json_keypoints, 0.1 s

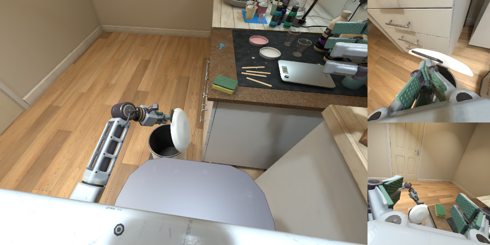R 443 -235 1056, 40 90 -19, 91 -42 -7, 112. L 578 169 583, 47 -56 -69, -77 -64 -1, 0. Camera 97 9 1215, 60 8 -80, 13 -99 0
{"right": {"points": [394.7, -342.5, 1078.2, 382.8, -207.4, 1059.9, 502.3, -262.4, 1051.1]}, "left": {"points": [522.0, 235.5, 666.1, 570.1, 162.4, 583.4, 585.5, 175.1, 583.5]}}

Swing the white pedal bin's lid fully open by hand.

{"right": {"points": [394.7, -342.7, 1078.4, 382.8, -207.5, 1059.9, 502.4, -262.6, 1051.4]}, "left": {"points": [527.3, 193.6, 679.2, 571.6, 119.3, 595.4, 587.6, 131.6, 595.5]}}
